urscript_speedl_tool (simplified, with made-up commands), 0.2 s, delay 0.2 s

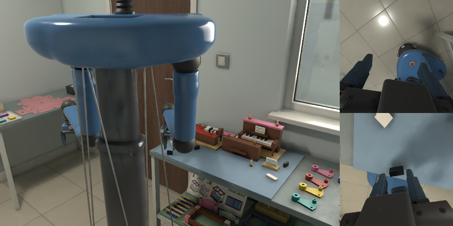R -11 776 1453, 0 100 0, 97 0 -24, 40. L -549 754 1468, 0 100 0, 99 0 13, 94. Base. Camera 1563, 0 37 93, 100 1 0

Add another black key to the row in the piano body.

right: speedl(in_tool([0.001, 0.002, 0.043, 0.00, 0.00, 0.00]), a=5)
right: rq_move(145)
left: speedl(in_tool([0.000, 0.000, 0.000, 0.00, 0.00, 0.00]), a=5)
left: rq_move(0)
set_base([0.000, 0.000, 0.00])
